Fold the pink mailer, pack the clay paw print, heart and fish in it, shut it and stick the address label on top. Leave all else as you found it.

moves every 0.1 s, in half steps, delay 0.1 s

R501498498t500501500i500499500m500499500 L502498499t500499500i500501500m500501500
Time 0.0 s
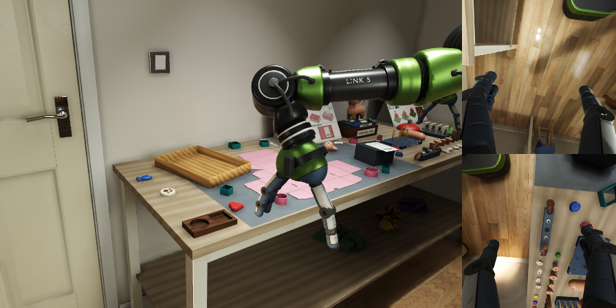C519 R726582596500600500429500571126t500425646i512574647m488574647e728495529 L532581379500600500571500429126t500575645i512426647m488426647e604506385

R471504493502492508500t500509500i500491500m500491500 L500500531505510503500t500491500i500509500m500509500
R424514485505480517500t500512500i500488500m500488500 L498504579510524506500t500488500i500512500m500512500
R379522474507468527500t500511500i500489500m500489500 L504508625514536507500t500489500i500511500m500511500
R354524464511460532500t500510499i500490499m500490499 L513508652516542504500t500489500i500511500m500511500
R348520455511456534500t500511500i500489500m500489500 L522508662517544502500t500489500i500511500m500511500
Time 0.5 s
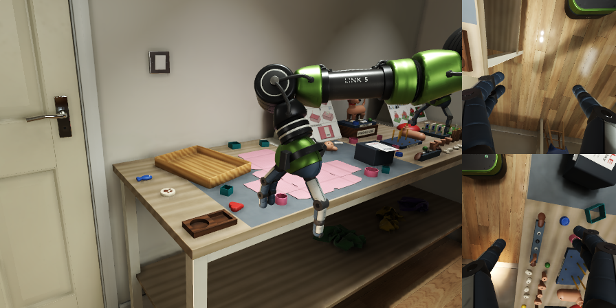C519 R714584594491600502422492562106t500437646i512561647m488561647e725498525 L532582392498600505561505421107t500563646i512438647m488438647e605507389

R348516447509456535500t500511500i500489500m500489500 L530506664519544501500t500489500i500511500m500511500
R351510438509454535500t500512500i500488500m500488500 L540506661519544503500t500489500i500511500m500511500
R353506429509454535500t500511500i500489500m500489500 L548504659519546503500t500489500i500511500m500511500
R357502420510454537500t500511500i500489500m500489500 L556502657519546503500t500489500i500511500m500511500
R361498412510454537500t500511500i500488500m500488500 L561502656521546501500t500489500i500511500m500511500
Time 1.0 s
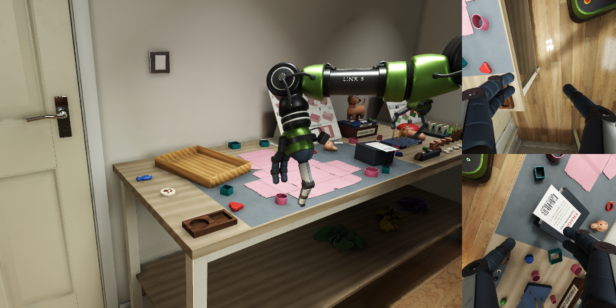C519 R682587583467595502411469535073t500454646i512544647m488544647e719507512 L538584425500599517534516407074t500546646i512455647m488455647e611509400

R367494404509452535500t500512500i500488500m500488500 L571502651521546501500t500489500i500512500m500512500
R374488397509452535500t500512500i500488500m500488500 L576500650519546501500t500488500i500512500m500512500
R380484389507452535500t500512500i500488500m500488500 L586500645519546501500t500488500i500512500m500512500
R387478383507452535500t500513500i500488500m500488500 L592500639519546501500t500487500i500513500m500513500
R395474377507450535500t500513500i500487500m500487500 L601498635520546499500t500487500i500513500m500513500
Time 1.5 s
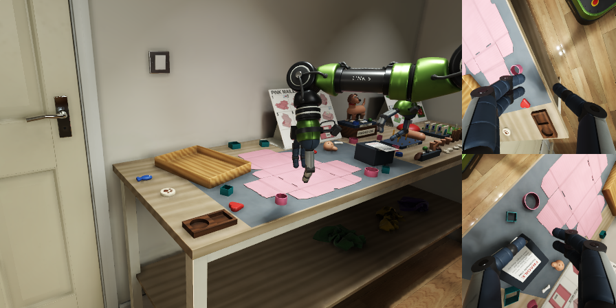C519 R656585563447584493415447503039t500471646i512528647m488528647e717515497 L552584455506596529504528404041t500529646i512472647m488472647e619511408

R402470371509450535500t500502499i500498499m500498499 L606496629520548499500i500509500m500509500
R426474391508460529500t500509497i500493498m500493498 L613496623518548499500t500492497i500506498m500506498
R457482431t500505500i500495500m500495500 L620496617518548499500t500496500i500504500m500504500
R481490468501488510500t500507498i500494499m500494499 L624494612518546497500t500493497i500506498m500506498
Rt500513495i500489497m500489497 L631494606518546497500t500487495i500510497m500510497
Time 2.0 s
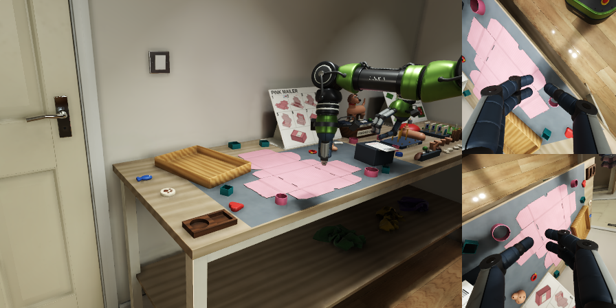C519 R639581543436574481429433479016t500484645i512517646m488517646e719520484 L574584481518591536473540412016t500516645i512483646m488483646e628513414

Rt500500501i500499501m500499501 L637494598517546495500t500498499i500502499m500502499
Rt500503500i500497500m500497500 L642494593518546497500t500496499i500504499m500504499
Rt500494503i500503502m500503502 L646492584517546495500t500507504i500496502m500496502
L648490577519546495500
L622492557515538496500
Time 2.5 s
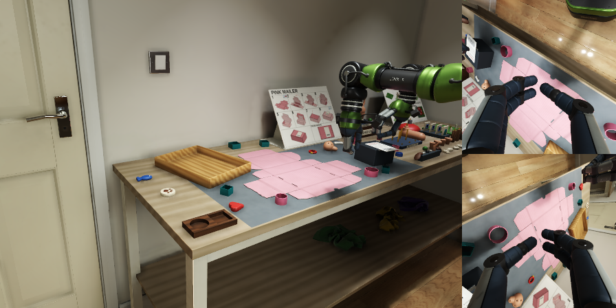C519 R639581542435573479430432478008t500487644i512513646m488513646e719520484 L602583501532587539449550430007t500512644i512488645m488488645e638515418

Rt500498501 L579494533
Ri500501500m500501500
Lt500501500
hold
hold
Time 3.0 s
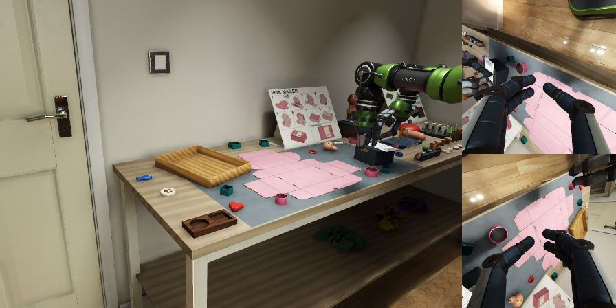C519 R639581542435573479430432478013t500484645i512514647m488514647e719520484 L615582507538584539441554440013t500515646i512486646m488486646e643516419

hold
hold
hold
R503496495 L501496496
hold
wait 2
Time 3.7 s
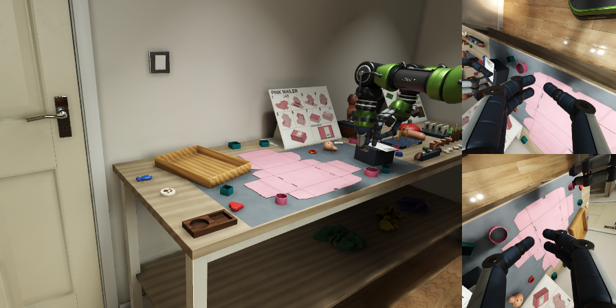C519 R639580542435573479430432478013t500484645i512514647m488514647e719520484 L615582507538584539441554440013t500516646i512486646m488486646e643516419

hold
B503501499
B509505496
B519511491
B528516487
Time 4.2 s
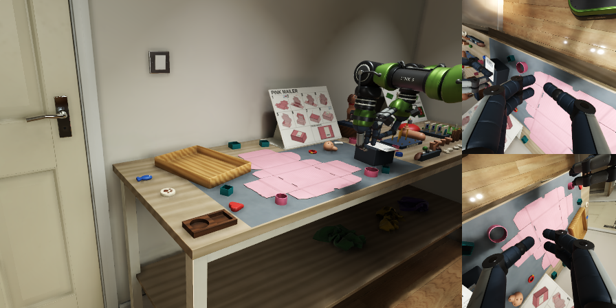C519 R639580543434573480430431479013t500484645i512514647m488514647e718521484 L614581508538584539440554441013t500516646i512486646m488486646e642516419

B537520484
B543523481
B548525478
B551527477
B552527476
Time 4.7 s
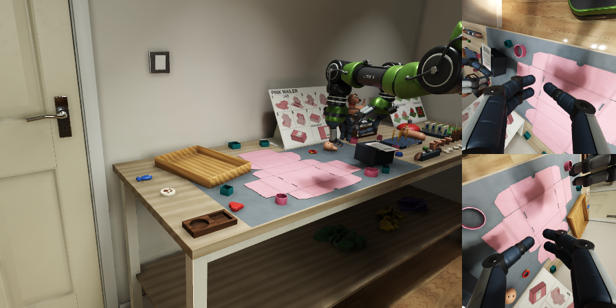C519 R623580556434573484429432484013t500484645i512514647m488514647e701520491 L596582523541584536437554445013t500516646i512486646m488486646e620516431

B551527476
B549526478
B545524480
R501498498 B539520482
B531517485
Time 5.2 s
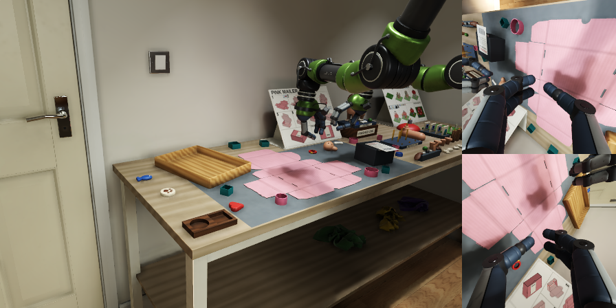C519 R608580572433573490428432490013t500484645i512514647m488514647e680521501 L578582541544584532432554450013t500516646i512486646m488486646e594516448

B523513490
B514507494
hold
hold
hold
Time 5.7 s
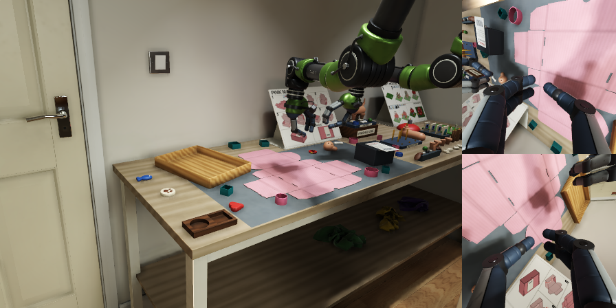C519 R603580578432573492427432492013t500484645i512514647m488514647e671521505 L573582548545584531431554452013t500516646i512486646m488486646e584517455

hold
hold
hold
hold
hold
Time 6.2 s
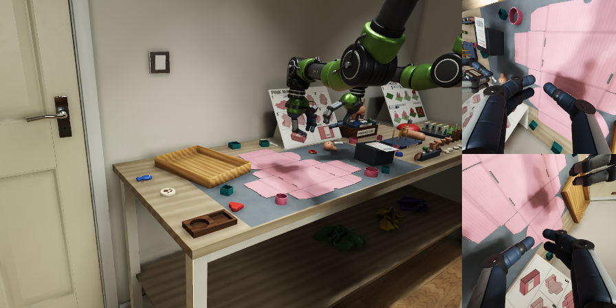C519 R603580578432573492427432492013t500484645i512514647m488514647e671520506 L573582548545584531431554452013t500516646i512486646m488486646e584516456

hold
hold
R501504498e497504505 L501504498e497504505
R499520498e497518505 L499520498e497518505
R498538501e497536505 L498538499e497534505
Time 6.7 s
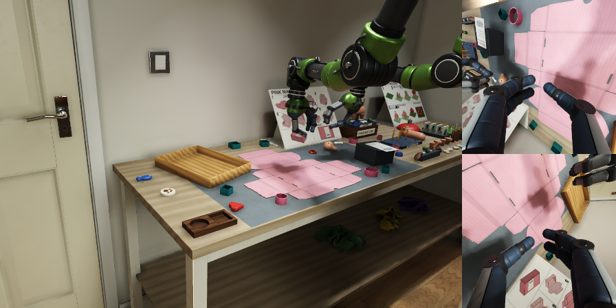C519 R604581578432573492428432492013t500484645i512514647m488514647e671521505 L573582548545584531431554452013t500516646i512486646m488486646e584516456

R499554498e497548505 L499556498e499548504
R499564498e497554505 L499564498e499552504
R501562498e499554502 L501562498e499554504
R501558498e499554502 L501556498e499554504
R501546498e499554502 L501544498e499554502
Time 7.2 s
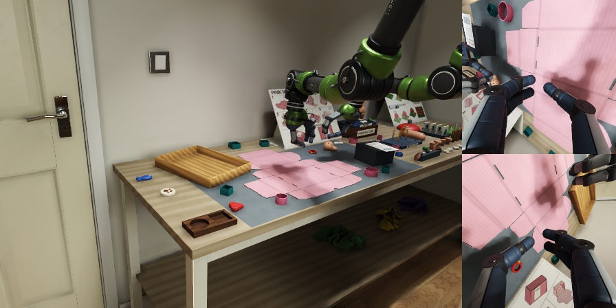C519 R603592578432573492428432492013t500484645i512514647m488514647e671529506 L573593548545584531431554452013t500516646i512486646m488486646e584525456

Re499544502 L499528498e499542502
hold
L499504498
hold
hold
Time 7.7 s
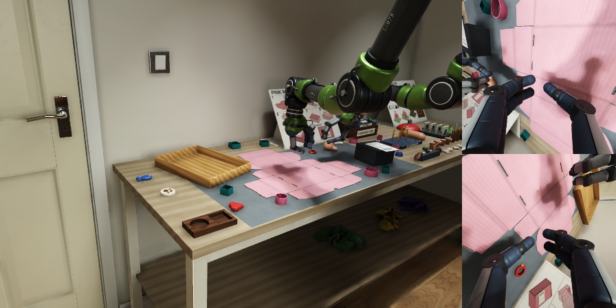C519 R603597578432573492427432492013t500484645i512514647m488514647e671537506 L573598548545584531431554452013t500516646i512486646m488486646e584533456

R486536518 L496544501
R472570536 L493586506
R472594536 L493608506
R483592521 L495600503
R495566505 L498572499
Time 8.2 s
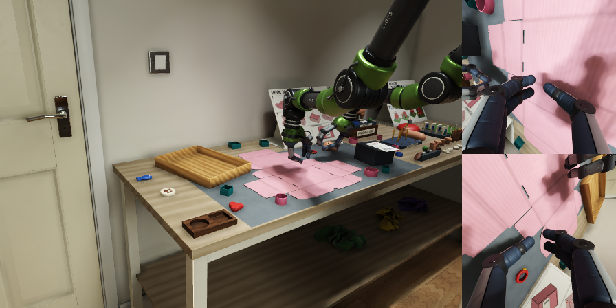C519 R600607583432573491428431492013t500484645i512514647m488514647e668534512 L572610549545584531431554452013t500516646i512486646m488486646e583531459

R499534498 L501546496
L503526495
L503518495
L501512498
hold
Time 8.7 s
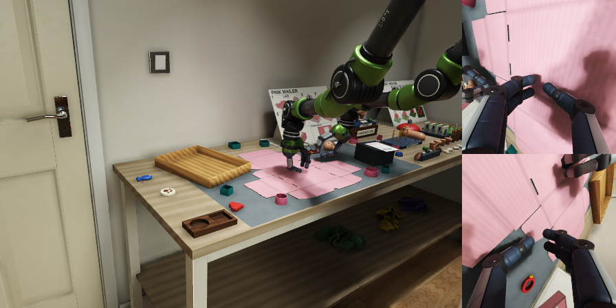C519 R600613583432573492428432492013t500484645i512514647m488514647e666533515 L572619549545584531431554452011t500514645i512486646m488486646e582529463

hold
Lt500504501
Lt500505502
Lt500506502
Lt500507503
hold
Lt500508503
R500500500 Lt500509503
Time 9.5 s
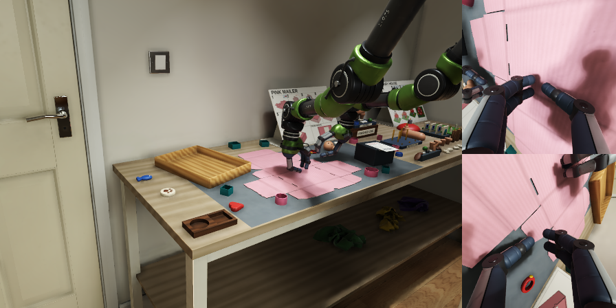C519 R599614583432573492427432492013t500484645i512514647m488514647e665532515 L572619549544584531431554452010t500513644i512486646m488486646e582528464

L501504498t500509503
Lt500510504
hold
Lt500511504
Lt500511504
Lt500512504
R500506500 L501508498
R503520503 L502510499t500513504
R503530503 L502512499
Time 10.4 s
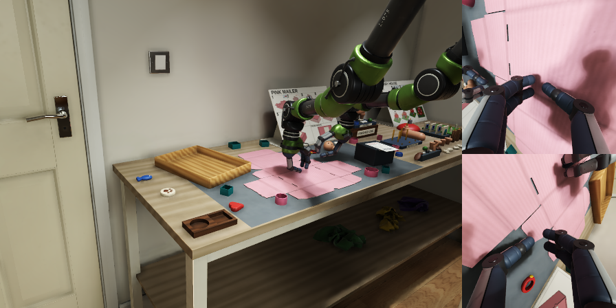C519 R599614583432573492428432492013t500484645i512514647m488514647e665532515 L572619549545584531431554452010t500513645i512486646m488486646e582528464

R502532501 Lt500514504
R500524500
R496514499 Lt500515504
R492508494 Lt500516504
R485502490 L504510501
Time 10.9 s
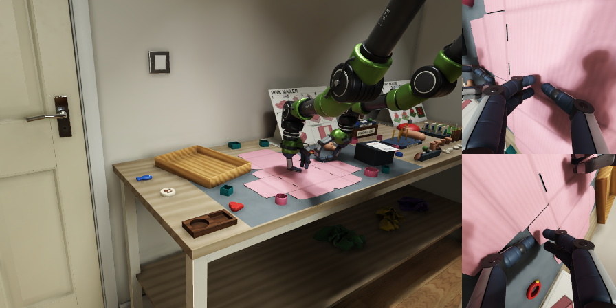C519 R600619583432573492428432492013t500484645i512514647m488514647e664530518 L572619549545584531431554452010t500513644i512486646m488486646e582528464

R484502488 L505510503t500517505
R487500491 L507510502t500518505
R490502492500500500500 L507512504t500518505
Lt500518505
hold
